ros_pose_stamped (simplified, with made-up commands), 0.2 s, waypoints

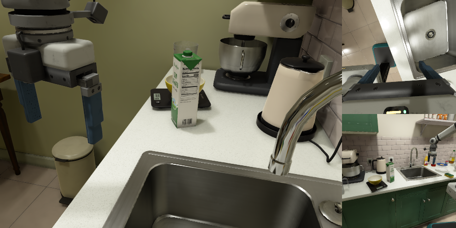R 270 -296 1138, 0 0 -100, 0 -100 0, 110. Camera 42 -576 1329, 80 37 -46, 44 -90 4
pose: {position: {x: 0.2700, y: -0.2960, z: 1.1383}, orientation: {x: -1.000, y: 0.000, z: 0.000, w: 0.000}}
gripper: {position: 0.1100}

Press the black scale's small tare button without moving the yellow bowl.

gripper: {position: 0.0700}
